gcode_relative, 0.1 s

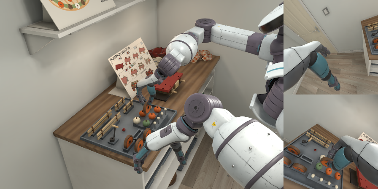R 667 121 176, 1 0 -100, 100 2 1, 9, tips 21 42 153, 33 71 155, 9 71 154. L 379 538 269, 1 0 -100, -83 -56 -1, 119, tips 21 14 152, 30 -130 154, 6 -130 154. Base. Camera 119 1052 897, 44 -72 -53, -87 -49 -6

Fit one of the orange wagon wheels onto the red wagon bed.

T1 G91 G1 X-2.5 Y-23.7 Z0.3 A0.0 B0.0 C0.0 S0.0
